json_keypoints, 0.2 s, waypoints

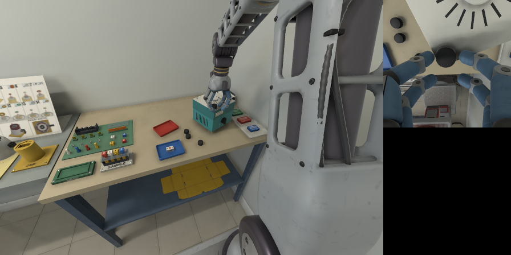R 820 -134 170, 0 0 -100, -2 -100 0, 33, tips 19 -24 146, 18 24 147, -18 23 146, -18 -23 146. Base. Head -19 39. Camera 321 162 503, 74 -26 -63, -33 -94 0
{"arm": {"points": [819.8, -134.2, 290.3, 820.7, -108.2, 170.3, 819.4, -160.7, 170.4], "thumb": [19.0, -24.2, 146.5], "index": [18.4, 24.3, 146.5], "middle": [-18.4, 23.2, 146.1], "ring": [-18.4, -23.4, 146.1]}, "base": [0.0, 0.0, 0.000], "head": [-0.334, 0.677]}

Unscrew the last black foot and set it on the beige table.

{"arm": {"points": [820.4, -133.9, 289.8, 820.5, -111.4, 169.8, 819.9, -156.5, 169.8], "thumb": [18.0, -19.2, 146.5], "index": [18.4, 19.3, 146.5], "middle": [-18.4, 20.2, 146.1], "ring": [-18.4, -19.4, 146.1]}}
